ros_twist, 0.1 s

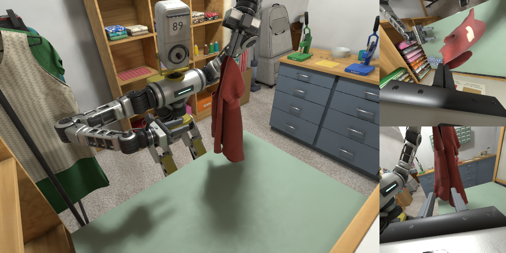R 339 -176 1074, 11 99 -6, 99 -11 0, 40. L 401 8 1311, 8 -50 -86, 49 77 -41, 2. Base. Camera 895 -536 1523, -67 47 -57, 61 79 -7

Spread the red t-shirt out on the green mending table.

right_twist: {linear: {x: -0.010, y: 0.029, z: 0.005}, angular: {x: 0.04, y: -0.01, z: 0.07}}
right_gripper: {position: 0.040}
left_twist: {linear: {x: -0.009, y: -0.002, z: -0.001}, angular: {x: 0.00, y: 0.00, z: -0.40}}
left_gripper: {position: 0.000}
cmd_vel: {linear: {x: 0.000, y: 0.000}, angular: {z: 0.00}}
